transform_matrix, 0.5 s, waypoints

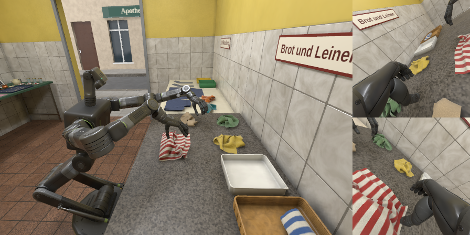R 577 -177 128, 15 1 -99, 99 6 15, 80, tips 15 -1 124, 21 94 125, 4 95 126, -13 95 122, -27 92 108. L 757 158 107, 23 -37 -90, -48 76 -44, 49, tips 15 -15 124, 21 -79 125, 4 -79 126, -12 -80 121, -28 -82 109. Base. Camera 564 -1005 604, 1 91 -41, 100 -3 -3
right matrix: -0.066 0.987 0.148 0.577 0.998 0.065 0.012 -0.177 0.003 0.149 -0.989 0.128; gripper: 0.080; thumb: 0.015 -0.001 0.124; index: 0.021 0.094 0.125; middle: 0.004 0.095 0.126; ring: -0.013 0.095 0.122; little: -0.027 0.092 0.108
left matrix: -0.847 -0.478 0.232 0.757 -0.532 0.760 -0.373 0.158 0.002 -0.440 -0.898 0.107; gripper: 0.049; thumb: 0.015 -0.015 0.124; index: 0.021 -0.079 0.125; middle: 0.004 -0.079 0.126; ring: -0.012 -0.080 0.121; little: -0.028 -0.082 0.109
base: 0.000 0.000 0.000

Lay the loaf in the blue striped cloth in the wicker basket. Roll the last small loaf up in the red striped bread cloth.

right matrix: -0.003 0.999 0.033 0.630 1.000 0.003 -0.004 -0.264 -0.004 0.033 -0.999 0.118; gripper: 0.081; thumb: 0.015 0.000 0.124; ring: -0.012 0.095 0.122; little: -0.028 0.096 0.106
left matrix: -0.847 -0.479 0.232 0.757 -0.532 0.760 -0.373 0.158 0.002 -0.439 -0.898 0.107; gripper: 0.050; thumb: 0.015 -0.014 0.124; middle: 0.004 -0.079 0.125; ring: -0.012 -0.080 0.122
